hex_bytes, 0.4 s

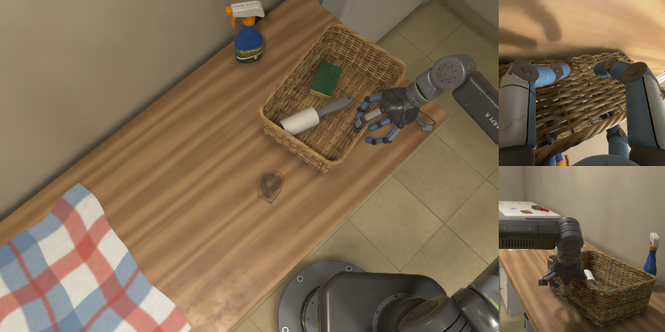R 306 973 416, -54 82 -17, -78 -57 -26, 47, tips 0 -32 146, 31 0 147, 0 31 146, -32 0 146. Camera 1048, 0 95 30, 100 0 0

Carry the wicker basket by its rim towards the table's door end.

7E683675B800800800A388007B480084D80080A8068518027B28017FF
